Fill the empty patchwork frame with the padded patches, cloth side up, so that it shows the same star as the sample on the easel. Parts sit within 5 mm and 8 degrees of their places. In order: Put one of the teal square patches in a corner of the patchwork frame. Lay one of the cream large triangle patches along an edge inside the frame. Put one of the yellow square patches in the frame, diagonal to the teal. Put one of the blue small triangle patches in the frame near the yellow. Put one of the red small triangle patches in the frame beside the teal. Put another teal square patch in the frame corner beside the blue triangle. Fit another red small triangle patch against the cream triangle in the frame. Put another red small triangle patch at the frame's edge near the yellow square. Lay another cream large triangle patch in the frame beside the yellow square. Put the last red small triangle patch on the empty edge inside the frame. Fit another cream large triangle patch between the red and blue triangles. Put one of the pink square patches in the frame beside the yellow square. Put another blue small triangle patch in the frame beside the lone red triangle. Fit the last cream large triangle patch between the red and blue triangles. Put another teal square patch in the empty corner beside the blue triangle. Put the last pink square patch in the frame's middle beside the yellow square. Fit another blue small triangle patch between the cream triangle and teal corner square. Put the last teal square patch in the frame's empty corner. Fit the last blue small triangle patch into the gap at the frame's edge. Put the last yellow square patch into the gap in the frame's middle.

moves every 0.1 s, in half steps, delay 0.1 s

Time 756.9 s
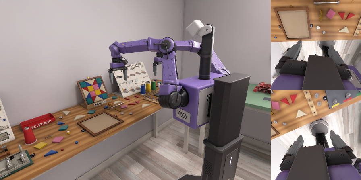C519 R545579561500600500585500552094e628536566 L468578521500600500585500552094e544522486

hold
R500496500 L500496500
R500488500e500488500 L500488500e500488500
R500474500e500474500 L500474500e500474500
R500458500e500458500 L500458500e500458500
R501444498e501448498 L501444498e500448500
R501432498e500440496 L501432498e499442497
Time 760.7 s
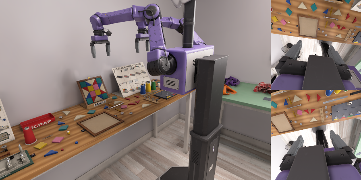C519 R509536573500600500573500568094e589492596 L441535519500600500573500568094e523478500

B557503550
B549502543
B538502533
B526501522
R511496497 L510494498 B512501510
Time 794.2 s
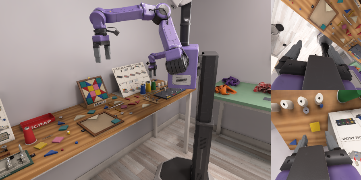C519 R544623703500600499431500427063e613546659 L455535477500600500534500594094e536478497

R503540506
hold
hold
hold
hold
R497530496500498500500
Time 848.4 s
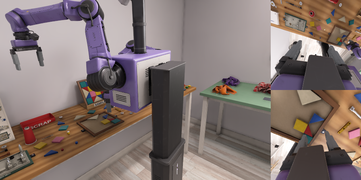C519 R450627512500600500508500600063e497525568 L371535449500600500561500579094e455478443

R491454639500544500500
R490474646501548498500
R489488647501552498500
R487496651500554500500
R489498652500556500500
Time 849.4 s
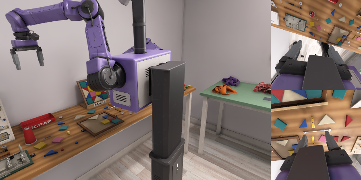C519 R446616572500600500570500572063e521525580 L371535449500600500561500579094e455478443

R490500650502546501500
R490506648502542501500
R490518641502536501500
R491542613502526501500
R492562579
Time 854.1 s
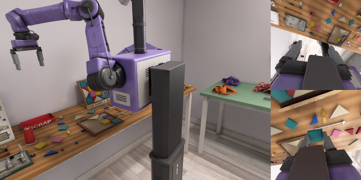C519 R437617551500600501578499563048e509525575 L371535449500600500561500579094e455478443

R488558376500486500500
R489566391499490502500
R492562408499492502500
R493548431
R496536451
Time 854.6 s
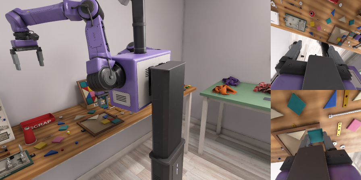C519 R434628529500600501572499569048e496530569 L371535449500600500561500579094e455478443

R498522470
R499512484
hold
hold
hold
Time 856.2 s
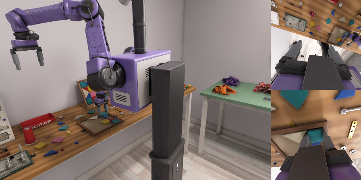C519 R434640524500600500572500570048e490538565 L371535449500600500561500579094e455478443

hold
hold
R502498501500500500510
R502498501500500500504
hold
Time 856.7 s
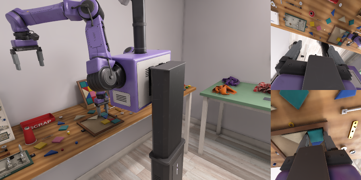C519 R434640524500600500572500570056e490538565 L371535449500600500561500579094e455478443

R500500500
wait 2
R500490500
R502476501502500501500
R507450513
R516428526502500501496
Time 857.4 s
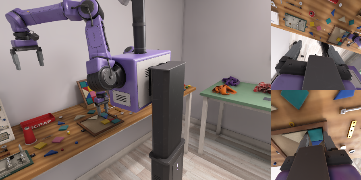C519 R434639524500600500572500570052e490537565 L371535449500600500561500579094e455478443

R529408549
R541398569
R553406593
R563422609499498497500
R571450623
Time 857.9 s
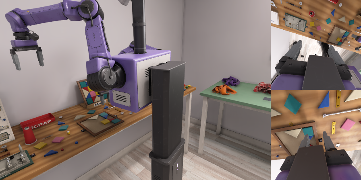C519 R440621536499600501572500570048e502526572 L371535449500600500561500579094e455478443

R576474632
R577490635501498498500
R577496637
R579500638500498500500
R581500639500498500500
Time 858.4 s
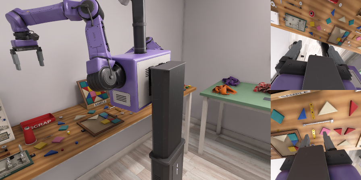C519 R454616561500600500571500571048e524522580 L371535449500600500561500579094e455478443

R581502639
R578502640501496498500
R579508638
R575516634
R563540609
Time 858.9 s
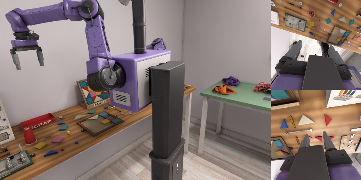C519 R470617588499600500569501572048e544525582 L371535449500600500561500579094e455478443

R546564580
R529572549
R517562529
R509540514
hold
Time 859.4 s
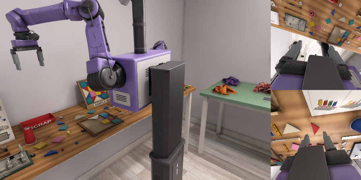C519 R477627601500600500569500572048e548530583 L371535449500600500561500579094e455478443

R502508501
hold
hold
hold
R498532499500494500500
R499560497500488500500
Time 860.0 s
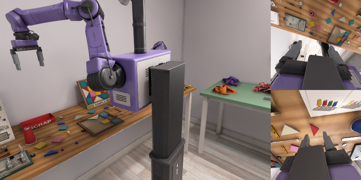C519 R477629601500600500569500572048e547531583 L371535449500600500561500579094e455478443

R500576496
R501570498
R500552500
R500534500
hold
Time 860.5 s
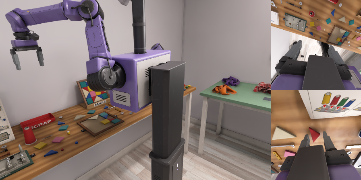C519 R477642601500600500565500576048e542535584 L371535449500600500561500579094e455478443

hold
R500502500
R500502500500500500480
hold
R500500500
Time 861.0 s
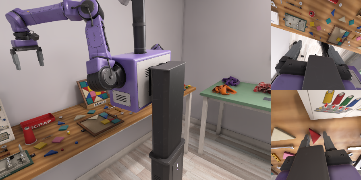C519 R477643601500600500565500576035e541536584 L371535449500600500561500579094e455478443

hold
hold
R500500500500500500493
R500500500500500500504
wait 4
R500486500
R501468498
R497442494
R493416487
R489390478
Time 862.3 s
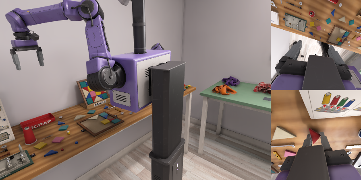C519 R477639601500600500565500576033e543535584 L371535449500600500561500579094e455478443

R480376465500504500500
R465392437498512499500
R450420409498522499500
R437456384498530499500
R428478370500536500500
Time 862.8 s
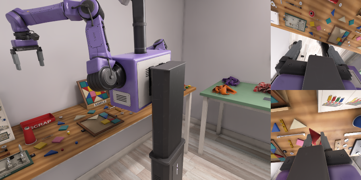C519 R472619592500600500569500573033e547527582 L371535449500600500561500579094e455478443

R426494365500542500500
R424498364499546502500
R424500361499548502500
R424500361499550502500
R424500361499550502500
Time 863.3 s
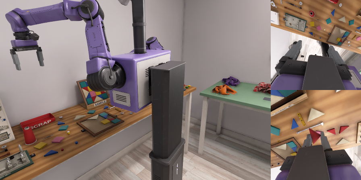C519 R458616567500600501586499551033e531522581 L371535449500600500561500579094e455478443

R424504361497550501500
R424512361497548501500
R424526364499546502500
R427544367499542502500
R430558375499538502500
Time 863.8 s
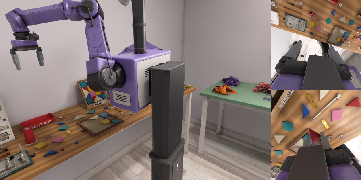C519 R443618541501600501598499520033e508523575 L371535449500600500561500579094e455478443

R436564388499530502500
R447560403499524502500
R458548424498516504500
R470536446
R481522467
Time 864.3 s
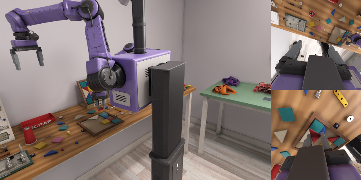C519 R432629519501600501600499500033e489532563 L371535449500600500561500579094e455478443

R489512483
hold
R497502496
hold
hold
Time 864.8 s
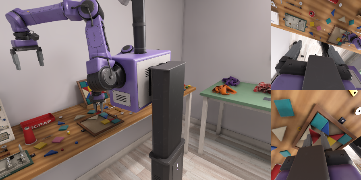C519 R429632515500600500600500498033e486535561 L371535449500600500561500579094e455478443

hold
R502518501
R503536504501500498500
R503544504
R501540503
R500530500
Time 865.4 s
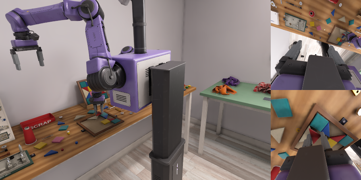C519 R429635515500600500600500498033e485537560 L371535449500600500561500579094e455478443

R500522500
R500514500
R500510500
hold
hold
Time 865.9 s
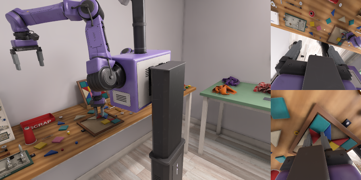C519 R429640515500600500600500498033e484540560 L371535449500600500561500579094e455478443

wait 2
R497504501
R498504499
R501504498
R503502499
R504502500
R503500504
R500500504
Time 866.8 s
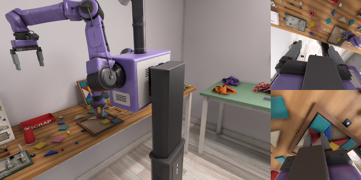C519 R429640515500600500600500499033e484540559 L371535449500600500561500579094e455478443

R498500504
R496500500
hold
R499500497
hold
